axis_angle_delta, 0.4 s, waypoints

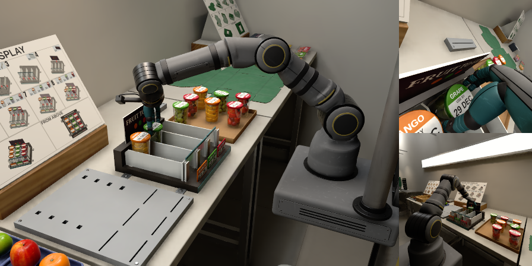R 562 139 898, -1 -2 -100, 36 -93 2, 65, tips 13 0 104, 18 78 106, 3 78 105. Base. Camera 8 1035 1401, 37 -82 -45, -91 -42 2

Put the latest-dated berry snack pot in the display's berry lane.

position: 0.5 -6.5 5.4; rotation: 0.63 -0.78 -0.05 0.1; gripper: 6.6; thumb: 0.0 -0.1 0.0; index: 0.0 0.0 0.0; middle: 0.0 0.0 0.0
base: 0.0 0.0 0.0
